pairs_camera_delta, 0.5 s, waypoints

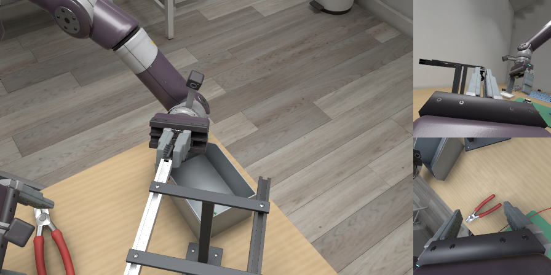R -239 142 583, 28 40 87, -5 91 -40, 94. L -55 27 627, -10 36 -93, -99 -11 6, 12. Camera 1481, 5 -65 -76

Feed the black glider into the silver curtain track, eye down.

R: position x=+0 y=+0 z=+0 | L: position x=+0 y=+3 z=-1 rotation rx=+0.2 ry=+0.0 rz=+0.1 grip=-6
